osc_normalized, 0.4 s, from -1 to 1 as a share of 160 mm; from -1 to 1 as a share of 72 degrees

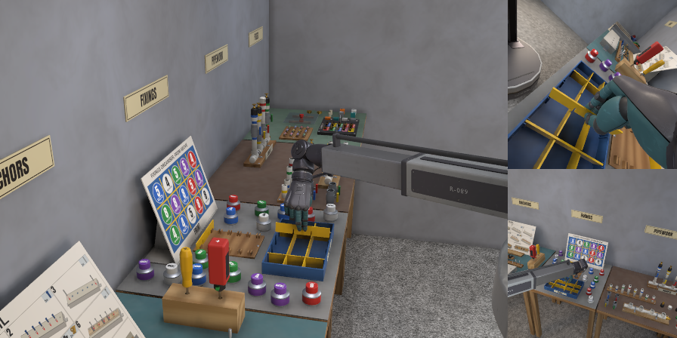R 693 -168 877, 0 0 -100, -22 97 0, 0, tips 15 41 121, 23 54 121, 6 55 122, -8 28 64, -17 31 56. Base. Camera 157 1202 1639, 42 -83 -36, -89 -45 -1

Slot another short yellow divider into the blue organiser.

[0.003, -0.002, -0.040, -0.004, 0.013, -0.024, 0.99, 0.000, 0.000, 0.000, 0.000, 0.000, 0.000, 0.000, 0.000, 0.000, 0.000, 0.000, 0.000, 0.000, 0.000, 0.000, 0.000, 0.000, 0.000]
